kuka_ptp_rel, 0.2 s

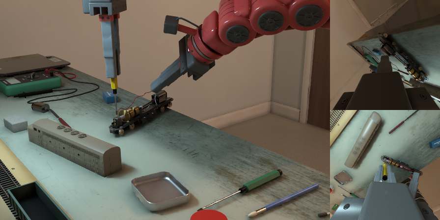R joints 49 28 -31 -1 -6 -27 60, 655 -193 974, 0 0 -100, -73 -68 0, 10. L joints -41 6 9 20 51 -19 -172, 527 -247 909, 23 -75 -62, 45 65 -61, 0. Torso joints 830. Camera 991 447 1140, -54 -78 -32, -82 58 -3

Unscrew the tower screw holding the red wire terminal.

R: PTP_REL {A1 0.48, A2 0.06, A3 -0.36, A4 0.07, A5 0.14, A6 -0.14, A7 0.18}
R: GRIP(0.5)
L: GRIP(0.4)
